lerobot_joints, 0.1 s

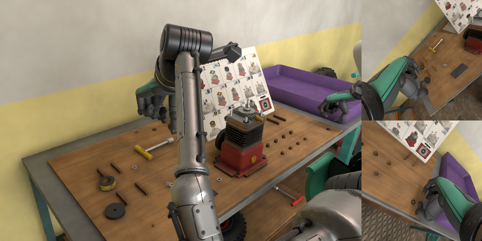R joints 113 116 -103 124 79 -53 10, 409 -450 51, 3 1 -100, 100 1 3, 12, tips 17 28 107, 18 66 108, 6 43 75, -10 40 66, -21 39 60. L joints 149 89 -97 119 99 -91 20, 416 349 284, 0 0 -100, -98 21 0, 12, tips 17 -28 106, 18 -66 108, 6 -44 74, -10 -40 66, -22 -39 59. Torso joints 197. Base. Camera -16 669 578, 68 -57 -46, -64 -77 1
{"right_j1.pos": 113.1, "right_j2.pos": 115.6, "right_j3.pos": -103.0, "right_j4.pos": 123.8, "right_j5.pos": 79.1, "right_j6.pos": -53.2, "right_j7.pos": 10.1, "right_grip.pos": 12, "right_thumb_x.pos": 17.3, "right_thumb_y.pos": 28.0, "right_thumb_z.pos": 106.6, "right_index_x.pos": 17.9, "right_index_y.pos": 65.7, "right_index_z.pos": 107.8, "right_middle_x.pos": 6.1, "right_middle_y.pos": 43.5, "right_middle_z.pos": 74.6, "right_ring_x.pos": -9.8, "right_ring_y.pos": 40.1, "right_ring_z.pos": 66.4, "right_little_x.pos": -20.7, "right_little_y.pos": 39.1, "right_little_z.pos": 59.6, "left_j1.pos": 149.0, "left_j2.pos": 89.4, "left_j3.pos": -96.6, "left_j4.pos": 119.3, "left_j5.pos": 98.5, "left_j6.pos": -90.9, "left_j7.pos": 20.0, "left_grip.pos": 13, "left_thumb_x.pos": 17.2, "left_thumb_y.pos": -27.8, "left_thumb_z.pos": 106.4, "left_index_x.pos": 17.8, "left_index_y.pos": -66.1, "left_index_z.pos": 107.8, "left_middle_x.pos": 6.1, "left_middle_y.pos": -43.6, "left_middle_z.pos": 74.0, "left_ring_x.pos": -9.7, "left_ring_y.pos": -40.0, "left_ring_z.pos": 65.7, "left_little_x.pos": -21.8, "left_little_y.pos": -39.2, "left_little_z.pos": 59.2, "t1.pos": 196.6, "forward.pos": 0.0, "left.pos": 0.0, "turn_left.pos": 0.0}

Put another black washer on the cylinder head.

{"right_j1.pos": 112.2, "right_j2.pos": 115.8, "right_j3.pos": -103.9, "right_j4.pos": 124.2, "right_j5.pos": 77.4, "right_j6.pos": -51.5, "right_j7.pos": 10.9, "right_grip.pos": 12, "right_thumb_x.pos": 17.3, "right_thumb_y.pos": 28.0, "right_thumb_z.pos": 106.7, "right_index_x.pos": 17.8, "right_index_y.pos": 65.8, "right_index_z.pos": 107.9, "right_middle_x.pos": 6.1, "right_middle_y.pos": 43.5, "right_middle_z.pos": 74.7, "right_ring_x.pos": -9.8, "right_ring_y.pos": 39.5, "right_ring_z.pos": 65.9, "right_little_x.pos": -21.3, "right_little_y.pos": 39.2, "right_little_z.pos": 59.3, "left_j1.pos": 149.0, "left_j2.pos": 89.4, "left_j3.pos": -96.6, "left_j4.pos": 119.3, "left_j5.pos": 98.5, "left_j6.pos": -90.9, "left_j7.pos": 20.0, "left_grip.pos": 13, "left_thumb_x.pos": 17.1, "left_thumb_y.pos": -27.3, "left_thumb_z.pos": 106.1, "left_index_x.pos": 17.8, "left_index_y.pos": -66.0, "left_index_z.pos": 107.7, "left_middle_x.pos": 6.1, "left_middle_y.pos": -43.8, "left_middle_z.pos": 73.4, "left_ring_x.pos": -9.7, "left_ring_y.pos": -40.2, "left_ring_z.pos": 65.2, "left_little_x.pos": -21.6, "left_little_y.pos": -39.2, "left_little_z.pos": 59.1, "t1.pos": 196.5, "forward.pos": 0.0, "left.pos": 0.0, "turn_left.pos": 0.0}
